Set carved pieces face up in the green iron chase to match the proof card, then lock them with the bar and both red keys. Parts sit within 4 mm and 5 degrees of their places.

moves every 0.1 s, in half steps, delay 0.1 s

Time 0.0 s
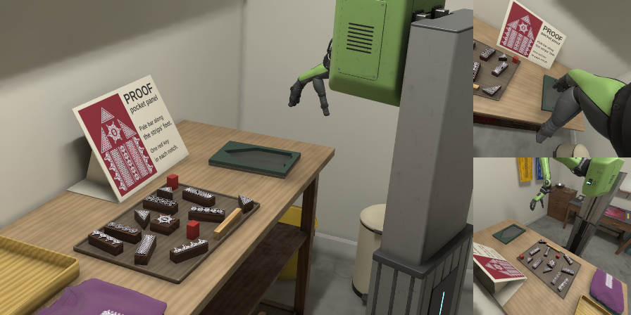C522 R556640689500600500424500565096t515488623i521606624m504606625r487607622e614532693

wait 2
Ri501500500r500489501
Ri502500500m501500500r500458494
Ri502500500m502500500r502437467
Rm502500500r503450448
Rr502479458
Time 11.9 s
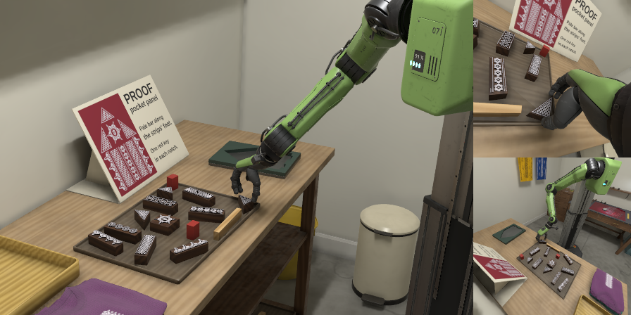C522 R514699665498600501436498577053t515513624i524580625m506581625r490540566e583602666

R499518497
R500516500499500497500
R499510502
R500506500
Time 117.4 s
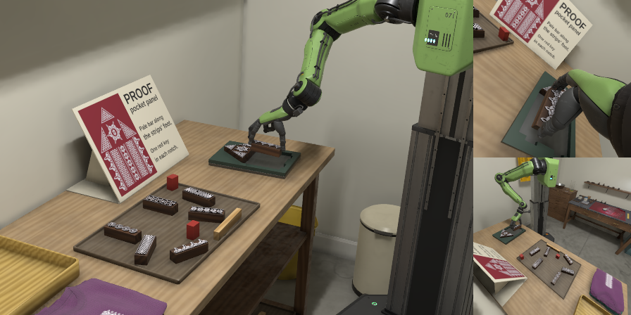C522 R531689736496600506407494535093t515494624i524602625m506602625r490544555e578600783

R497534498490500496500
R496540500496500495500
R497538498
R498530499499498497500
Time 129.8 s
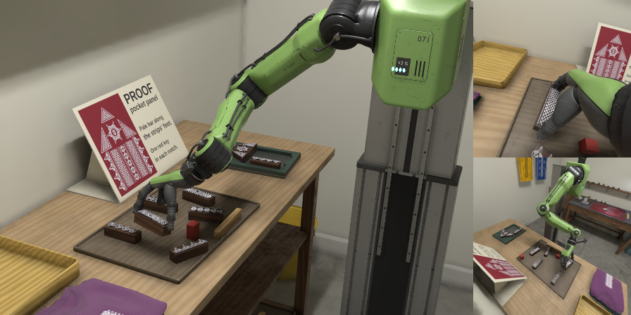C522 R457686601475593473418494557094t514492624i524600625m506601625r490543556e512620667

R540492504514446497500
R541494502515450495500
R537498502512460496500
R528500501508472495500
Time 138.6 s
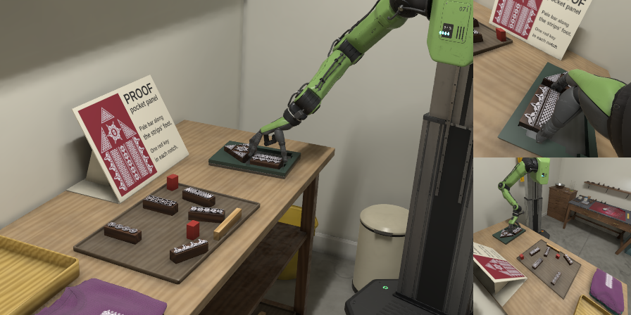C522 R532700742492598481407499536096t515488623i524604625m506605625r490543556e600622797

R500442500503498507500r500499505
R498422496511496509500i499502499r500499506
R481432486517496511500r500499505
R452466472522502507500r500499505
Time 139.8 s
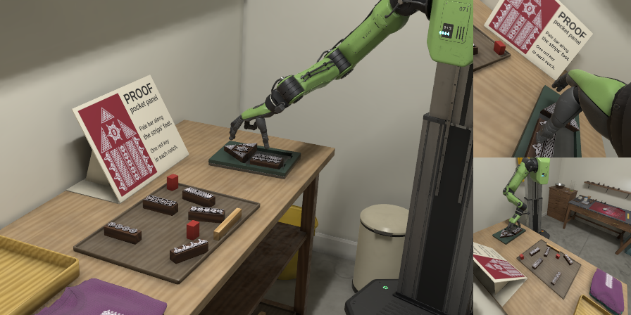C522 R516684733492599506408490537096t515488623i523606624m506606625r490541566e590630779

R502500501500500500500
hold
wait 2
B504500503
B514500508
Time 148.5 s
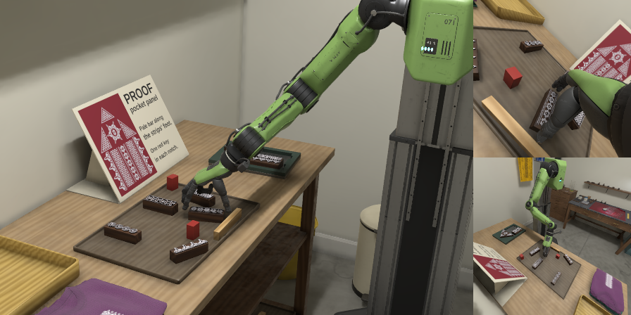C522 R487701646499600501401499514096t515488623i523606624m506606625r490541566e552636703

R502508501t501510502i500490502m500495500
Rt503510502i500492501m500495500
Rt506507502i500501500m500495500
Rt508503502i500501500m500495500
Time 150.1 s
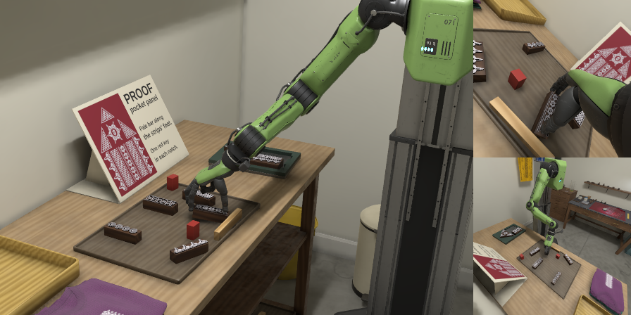C522 R488698644499600501401499514066t512510627i523590627m506592626r490541558e552636703

R508430533499500516500t503507498i500495499m500495499
R523460557495500516500t502503499i501508498m500497499r500498510
R521484549t500506499i501505499m500495500
R509496520498498503500t500503499i501501499m500495500
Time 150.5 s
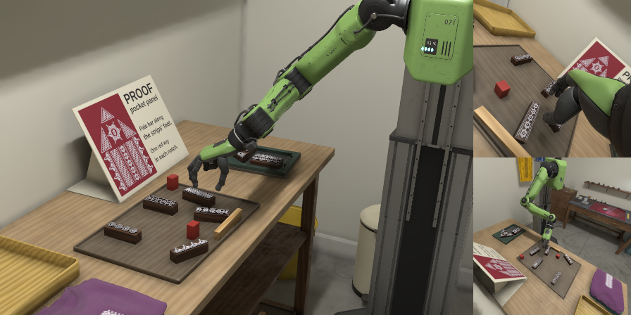C522 R489684651488599501402488514048t515522625i523585626m506586625r490541558e548628716

Rt500504499i500497499m500495500
Rt500503500i500497500m500495500
Rt500501500i500495500m500495500
Rt500501500i500495500m500495500
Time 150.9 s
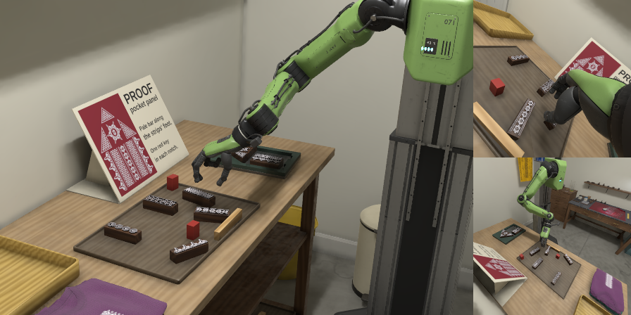C522 R490683653487599500402487513042t515527624i524586625m506580625r490540566e547625719

Rt500502500i500495500m500495500
Ri500495500m500495500
Rt500502500i500495500m500495500
Rt500503500i500495500m500495500
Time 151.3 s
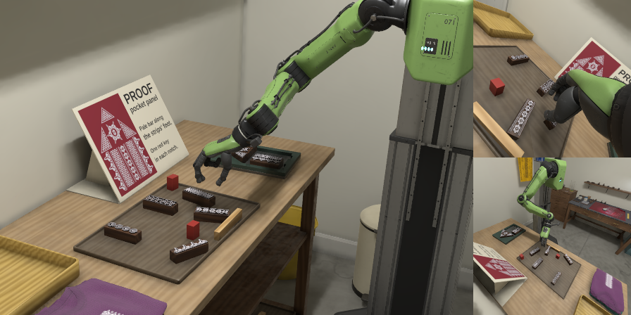C522 R490683653487599500402487513033t515529624i524580625m506574625r490540566e547625719

Ri500495500m500495500
Ri500495500m500495500
Rt500502500i500495500m500495500
Rt500503500i500495500m500495500
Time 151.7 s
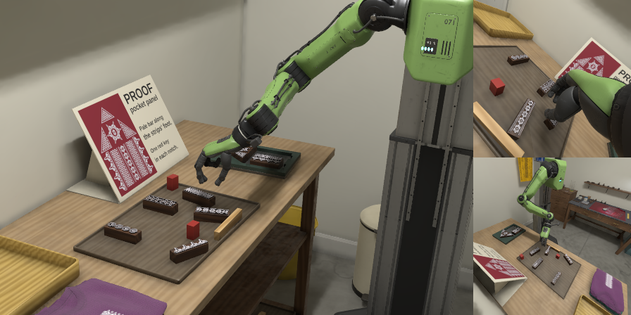C522 R490683653487599500402487513024t515531624i524574625m506567625r490540566e547626719

Rt500503500i500495500m500495500
Rt500503500i500495500m500495500
Rt500503500i500495500m500495500
Rt500503500i500495500m500495500
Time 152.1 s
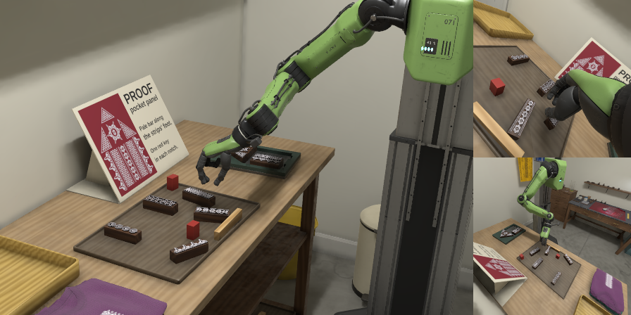C522 R490683653487599500402487513015t515535624i524567625m506561625r490540566e547626719

Rt500504500i500495500m500495500
Rt500504500i500495500m500495500
Rt500504500i500495500m500495500
Rt500496500i500499500m500505500
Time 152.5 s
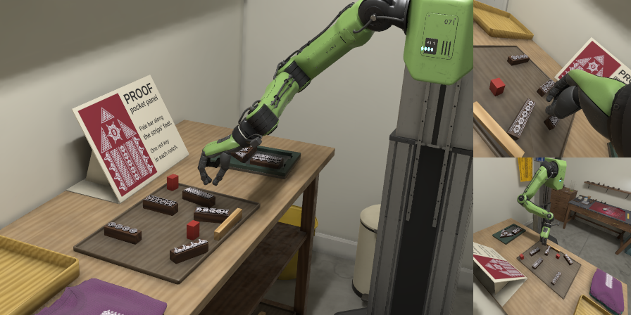C522 R490683653487599500402487513004t515539624i524561626m506555625r490540566e547626719

R499500497496508500500t500485500i500509500m500516500
R499502494492516497500t500479500i500516500m500518500
R499506490488530497500m500515500
R499506487484540495500
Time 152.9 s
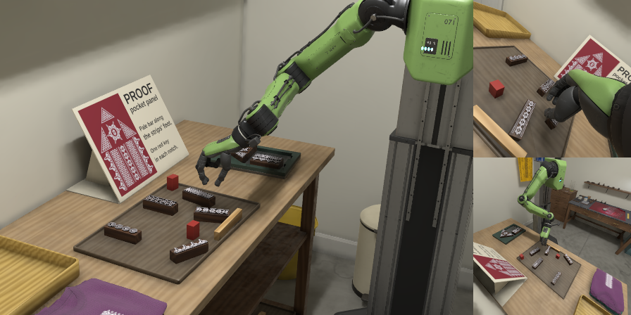C522 R490684653488599498403488519025t515527625i524567626m506567625r490540566e548627718

R500506486483546497500
R500506486483548497500
R502506485482552495500
R505506482484556495500
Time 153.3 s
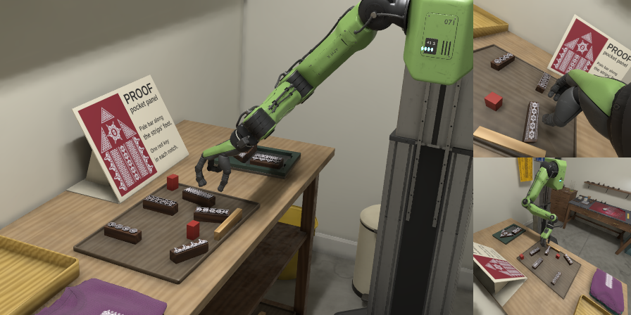C522 R489685649489599490413495549041t515519624i524575626m506574625r490540566e549632709

R506504480484558495500
R508504479486558496500
R510502480489558495500
R512502481493554496500
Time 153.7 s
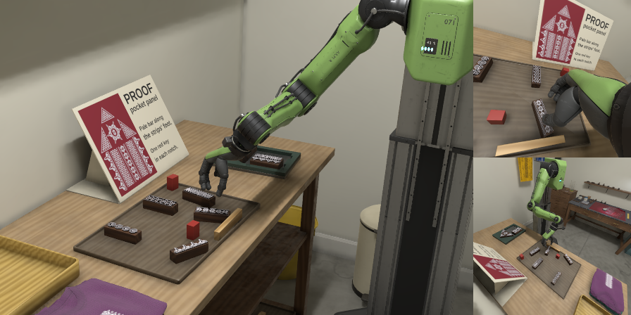C522 R491686645486598483441505580041t515519624i524575626m506574625r490540566e550637697

R512500481495550497500
R512498481497546498500
R511496486498538499500
R509496489500528500500
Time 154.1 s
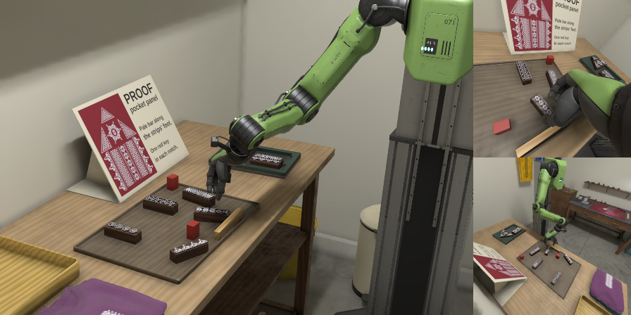C522 R493686641483597484474511596041t515519624i524575626m506574625r490540566e550638685

R506498494501516498500
hold
R500500500500500500500
hold
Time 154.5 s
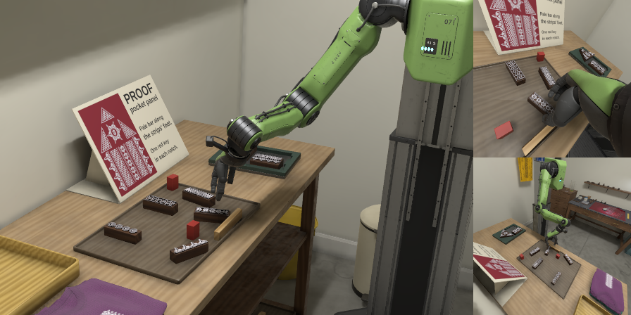C522 R494686640482597487488511599041t515519624i524575626m506574625r490540566e550638680

B501500500
B508500503
B523500507
B539500512
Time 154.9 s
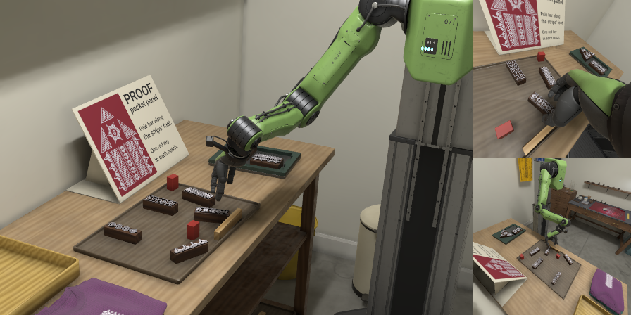C522 R494686639481597486487511598041t515519624i524575626m506574625r490540566e549638679

B548501515
B548501516
B539501513
R505496508 B523500506
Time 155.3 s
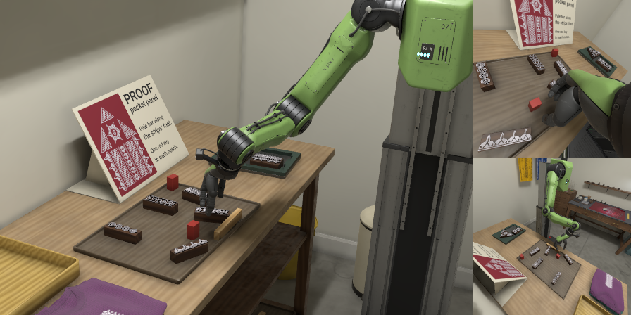C522 R487686615482597486483511598041t515519624i524575626m506574625r490540566e542638659

B508500496
B500500480
R501498506 B499500462
B499500451
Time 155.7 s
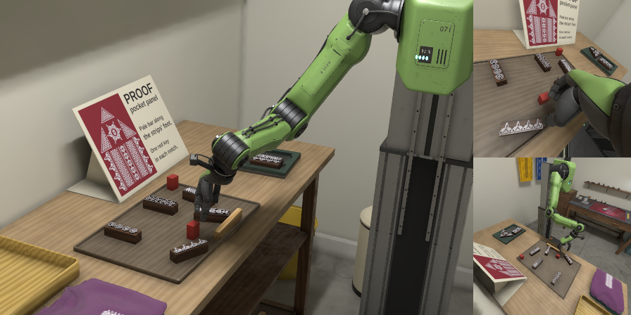C522 R485686613482597486484511598041t515519624i524575626m506574625r490540566e539638655

B500500451
B500500463
B500500482
hold
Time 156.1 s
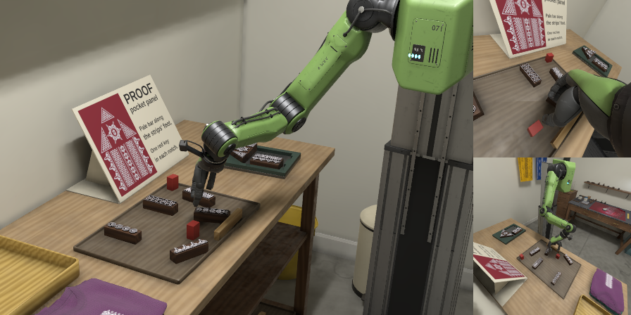C522 R480686633480597488497511599041t515519624i524575626m506574625r490540566e540638667

hold
hold
R500500500
hold
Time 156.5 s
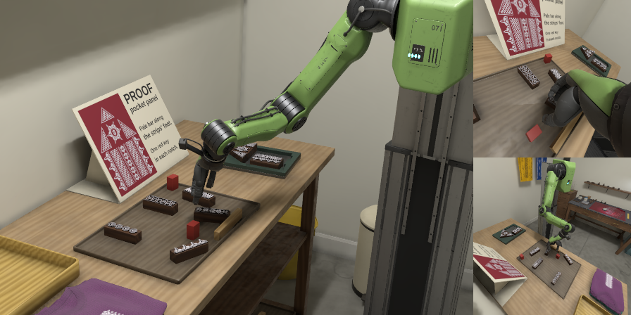C522 R480686633480597489497511599041t515519624i524575626m506574625r490540566e540638668

hold
R500494500
R500482500e500482500
R500466500e500464500
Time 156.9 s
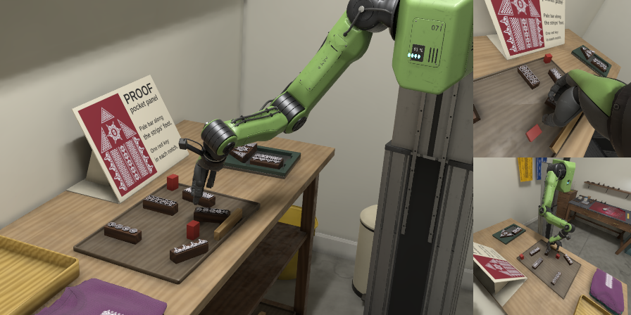C522 R480686633480597489497511599041t515519624i524575626m506574625r490540566e540638668

R500452500e500454500
R502446501e499454502
R500446500e499454502
R500456500e500454500
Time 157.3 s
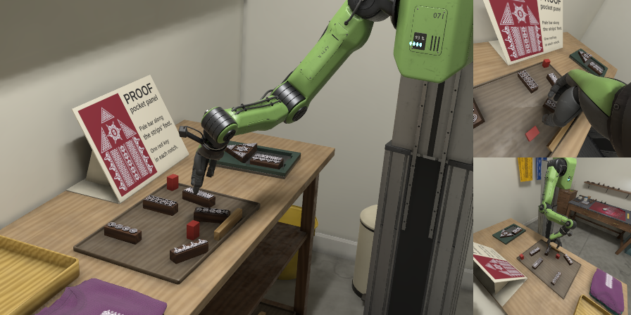C522 R480677633480597489497511599041t515519624i524575626m506574625r490540566e540630668

R500470500e503460499
hold
hold
hold
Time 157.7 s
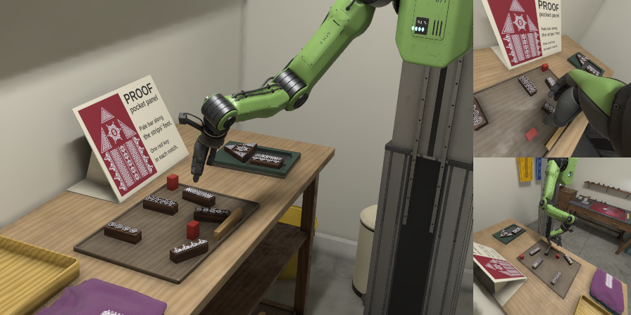C522 R480670633480597488497511599041t515519624i524575626m506574625r490540566e540622668

hold
hold
R506512509503504495500
R516530520508508491500
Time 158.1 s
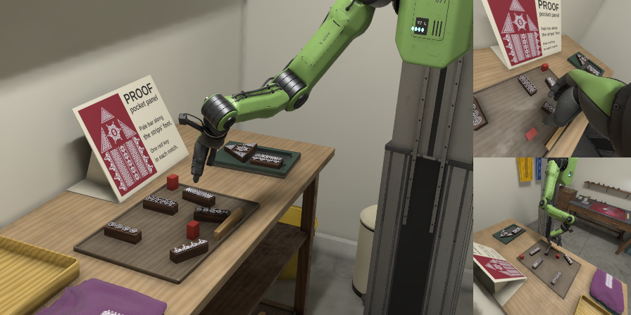C522 R480670633480597488497511599041t515519624i524575626m506574625r490540566e540622668

R526552533512512484500
R535566541517516480500
R535576538514516481500
R529578530511512483500
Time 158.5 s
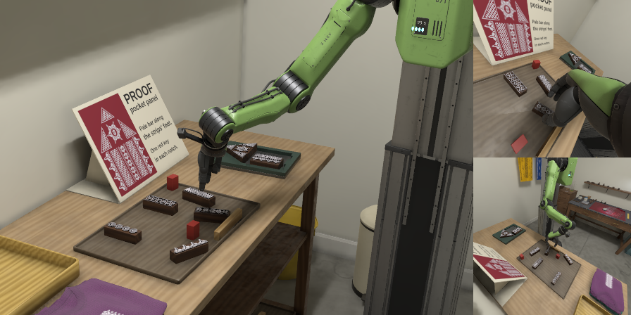C522 R485680640490599498506503600041t515519624i524575626m506574625r490540566e541623666

R519570519505508489500
R511556509500504493500
R505542503
R502530501497500498500
